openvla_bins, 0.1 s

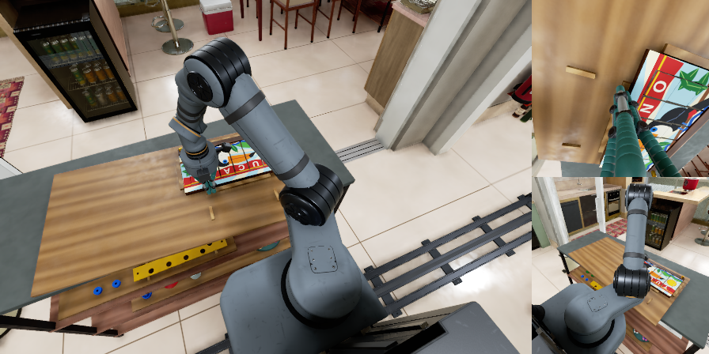R -190 44 860, 1 59 81, -98 -16 13, 3. Base. Camera 767, 0 -57 -82

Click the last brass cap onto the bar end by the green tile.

126 123 131 128 128 128 13 128 128 128
